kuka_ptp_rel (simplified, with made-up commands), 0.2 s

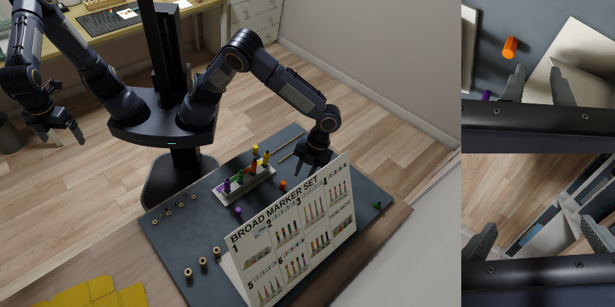R joints -29 8 -16 101 -18 78 18, 390 -200 1077, 0 0 -100, 0 100 0, 110. L joints 15 28 -57 82 35 67 -104, 370 576 961, 26 -13 -96, 45 90 0, 32. Torso joints 495. Base. Camera 905 366 1726, -62 -4 -78, -9 100 2

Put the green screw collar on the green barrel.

R: PTP_REL {A1 -0.03, A2 -0.02, A3 0.01, A4 -0.08, A5 0.00, A6 0.11, A7 0.01}
L: PTP_REL {A1 6.55, A2 4.69, A3 -0.47, A4 -5.83, A5 8.05, A6 0.11, A7 6.61}
